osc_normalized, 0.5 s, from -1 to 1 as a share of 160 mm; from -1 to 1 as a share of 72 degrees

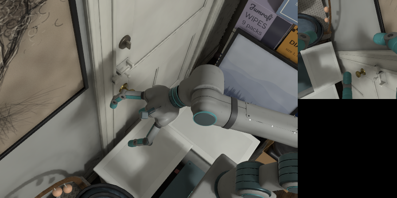R 454 195 1279, 49 40 -77, 73 -67 11, 122, tips 0 -77 179, 59 34 179, -59 34 179. Camera 229 500 2054, 25 -44 -86, -76 -64 11

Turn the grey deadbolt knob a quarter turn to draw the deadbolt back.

[0.334, -0.542, -0.238, 0.207, -0.207, -0.182, 0.11, 0.000, 0.108, 0.000, -0.088, -0.055, 0.001, 0.093, -0.055, 0.001]
